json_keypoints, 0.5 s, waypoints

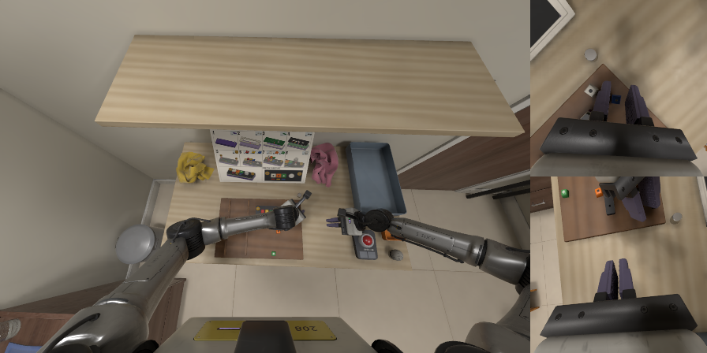R 299 -268 99, 2 67 -74, 100 -3 1, 7. L 363 -146 48, 31 -45 -84, -83 -57 0, 26. Base. Head 0 69. Camera 216 0 833, 36 0 -93, 0 -100 0
{"right": {"points": [296.4, -347.7, 188.2, 285.8, -267.3, 98.8, 312.4, -268.1, 98.9]}, "left": {"points": [326.0, -92.0, 148.2, 344.3, -158.6, 47.5, 382.2, -132.7, 47.7]}, "base": [0.0, 0.0, 0.000], "head": [-0.001, 1.200]}

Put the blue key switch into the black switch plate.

{"right": {"points": [296.1, -347.8, 187.9, 284.5, -267.4, 98.4, 312.9, -268.2, 98.6]}, "left": {"points": [326.3, -92.0, 133.6, 349.5, -155.2, 32.9, 377.5, -136.0, 33.0]}, "base": [0.0, 0.1, 0.000], "head": [-0.003, 1.200]}
